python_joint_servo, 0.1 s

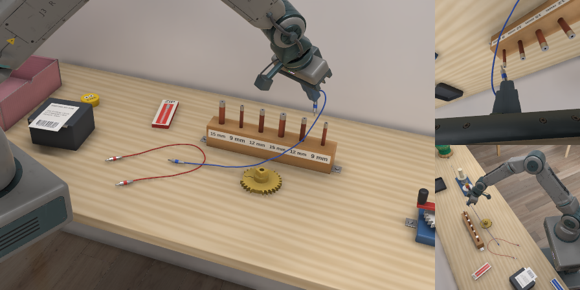R joints 43 43 21 90 -4 18 -21, 679 -283 209, 54 -6 -84, 11 99 0, 0. Torso joints 554. Base. Camera -204 -803 756, 62 55 -56, 68 -74 2
arm.servo_j([0.746, 0.744, 0.371, 1.574, -0.070, 0.319, -0.366])
arm.gripper.move(0.000)
torso.move(0.554)
base.move(0.000, 0.000, 0.000)

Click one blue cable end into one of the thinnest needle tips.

arm.servo_j([0.925, 0.854, 0.603, 1.521, -0.096, 0.289, -0.606])
